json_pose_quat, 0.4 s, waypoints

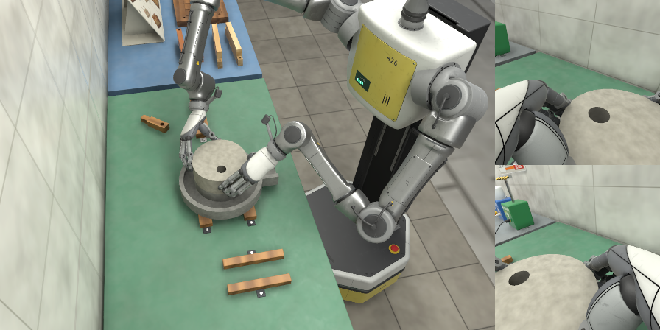R 620 -170 122, -15 64 -75, 98 22 -1, 104, tips 7 -21 128, 26 122 131, 6 113 135, -11 113 132. L 580 -63 123, 30 -55 -78, -87 -49 2, 104, tips 8 19 129, 25 -118 133, 7 -113 136, -11 -113 131. Base. Camera 981 665 1143, -34 -55 -76, -86 51 1
{"right": {"position": [0.620, -0.170, 0.122], "rotation": [0.276, -0.585, -0.731, -0.216], "gripper": 0.104, "thumb": [0.007, -0.021, 0.128], "index": [0.026, 0.122, 0.131], "middle": [0.006, 0.113, 0.135], "ring": [-0.011, 0.113, 0.132]}, "left": {"position": [0.580, -0.063, 0.123], "rotation": [0.174, 0.816, -0.473, 0.282], "gripper": 0.104, "thumb": [0.008, 0.019, 0.129], "index": [0.025, -0.118, 0.133], "middle": [0.007, -0.113, 0.136], "ring": [-0.011, -0.113, 0.131]}, "base": [0.000, 0.000, 0.000]}

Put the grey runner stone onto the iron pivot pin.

{"right": {"position": [0.611, -0.154, 0.124], "rotation": [0.283, -0.573, -0.740, -0.209], "thumb": [0.013, 0.015, 0.138], "index": [0.029, 0.097, 0.138], "middle": [0.011, 0.091, 0.135]}, "left": {"position": [0.580, -0.075, 0.125], "rotation": [0.174, 0.807, -0.489, 0.282], "thumb": [0.013, -0.015, 0.137], "index": [0.034, -0.081, 0.140], "middle": [0.007, -0.112, 0.136]}, "base": [0.000, 0.000, 0.001]}
